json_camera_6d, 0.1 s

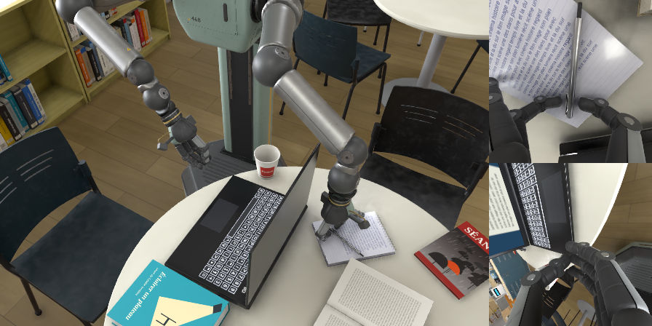R -125 -9 1263, 54 77 34, -66 14 73, 0, tips 0 -8 144, 23 2 146, 0 6 148, -23 2 146. L 252 198 1190, 3 69 72, -75 49 -44, 22, tips 0 20 128, 23 -103 129, 0 -19 130, -23 -103 129. Camera 1014, -2 -69 -72
{"right": {"position": [-0.125, -0.009, 1.263], "rotation": [-0.516, 0.622, -0.589, -0.664, 0.144, 0.734], "gripper": 0.000, "thumb": [0.000, -0.008, 0.144], "index": [0.023, 0.002, 0.146], "middle": [0.000, 0.006, 0.148], "ring": [-0.023, 0.002, 0.146]}, "left": {"position": [0.252, 0.198, 1.190], "rotation": [0.655, 0.534, -0.535, -0.755, 0.489, -0.437], "gripper": 0.022, "thumb": [0.000, 0.020, 0.128], "index": [0.023, -0.103, 0.129], "middle": [0.000, -0.019, 0.130], "ring": [-0.023, -0.103, 0.129]}}

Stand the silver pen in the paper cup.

{"right": {"position": [-0.124, -0.009, 1.263], "rotation": [-0.516, 0.622, -0.589, -0.664, 0.144, 0.734], "gripper": 0.000, "thumb": [0.000, -0.007, 0.143], "index": [0.023, 0.002, 0.146], "middle": [0.000, 0.003, 0.146], "ring": [-0.023, 0.002, 0.145]}, "left": {"position": [0.253, 0.199, 1.193], "rotation": [0.656, 0.534, -0.533, -0.754, 0.491, -0.435], "gripper": 0.013, "thumb": [0.000, 0.017, 0.129], "index": [0.023, -0.104, 0.128], "middle": [0.000, -0.014, 0.131], "ring": [-0.023, -0.102, 0.129]}}
